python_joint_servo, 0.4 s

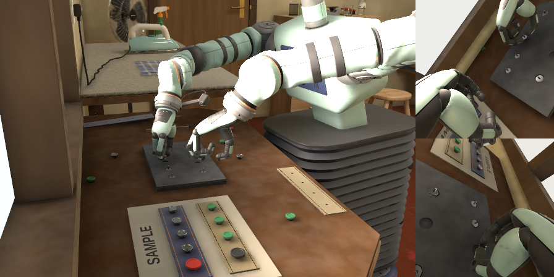R joints 100 17 -65 64 82 -69 43, 638 136 33, 0 0 -100, 71 71 0, 3, tips 15 27 90, 16 48 92, 5 37 55. L joints 116 91 -104 106 105 -43 27, 600 304 84, 0 0 -100, -91 42 0, 11, tips 15 -23 90, 15 -56 92, 5 -37 62. Torso joints 102. Base. Camera 926 990 406, -40 -85 -34, -91 42 0
right.servo_j([1.741, 0.302, -1.127, 1.109, 1.434, -1.207, 0.743])
right.gripper.move(0.003)
right.move_thumb(0.015, 0.027, 0.090)
right.move_index(0.016, 0.048, 0.092)
right.move_middle(0.005, 0.037, 0.055)
left.servo_j([2.028, 1.593, -1.813, 1.851, 1.837, -0.758, 0.465])
left.gripper.move(0.011)
left.move_thumb(0.015, -0.023, 0.090)
left.move_index(0.015, -0.056, 0.092)
left.move_middle(0.005, -0.037, 0.062)
torso.move(0.102)
base.move(0.000, 0.000, 0.000)

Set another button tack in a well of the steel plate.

right.servo_j([1.727, 0.296, -1.138, 1.110, 1.405, -1.192, 0.755])
right.gripper.move(0.000)
right.move_thumb(0.015, 0.031, 0.088)
right.move_index(0.016, 0.043, 0.090)
right.move_middle(0.005, 0.037, 0.056)
left.move_thumb(0.015, -0.022, 0.091)
left.move_index(0.015, -0.055, 0.092)
